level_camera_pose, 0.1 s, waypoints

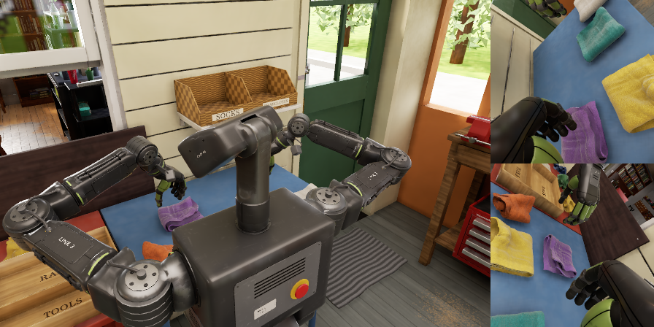R 29 556 980, -14 98 16, -99 -13 -5, 40, tips 15 20 124, 21 74 125, 4 74 125, -13 75 121, -27 76 109. L -247 579 875, -24 97 5, -64 -12 -76, 58, tips 15 -10 124, 21 -83 125, 4 -83 125, -12 -82 122, -27 -84 110. Base. Camera 1536, -1 46 89, 100 2 0
R507639495486598516401487495040t500500500i500500500m500500500r500500500l500500500 L438645469476597505436488424058t500500500i500500500m500500500r500500500l500500500 B500500500

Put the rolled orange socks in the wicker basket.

R498639494488598516401489489040 L437645464475597504435486426059t500501500i500499500m500499500r500497499l500497499
